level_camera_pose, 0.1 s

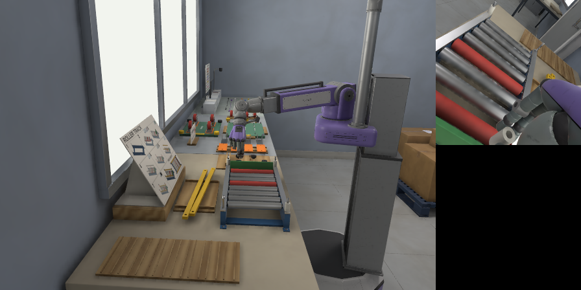R 115 497 1485, 1 100 2, -16 2 -99, 10, tips 16 36 121, 24 62 123, 7 59 123, -8 29 66, -16 31 57. Base. Camera 633, 0 29 96, 100 -1 0
R529624621501600502484502401010t500500500i500500500m500500500r500500500l500500500 B500500500

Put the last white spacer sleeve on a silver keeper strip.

R525623605500600501483501402000t500509497i499496499m500495498r500500499l500500501
